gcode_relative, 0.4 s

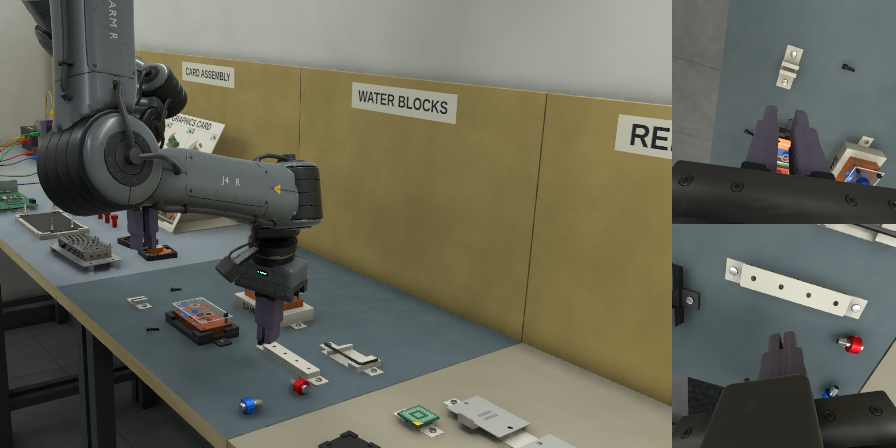R 292 -197 66, 4 13 -99, 43 -90 -10, 3. L 249 152 126, 0 0 -100, 99 11 0, 16. Base. Camera -278 -1084 505, 59 76 -25, 79 -61 3

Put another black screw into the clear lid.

T1 G91 G1 X-13.8 Y46.8 Z21.6 A11.6 B7.2 C-31.1 S0.0
T2 G91 G1 X-4.7 Y-24.4 Z4.4 A-8.1 B-0.9 C13.6 S16.1
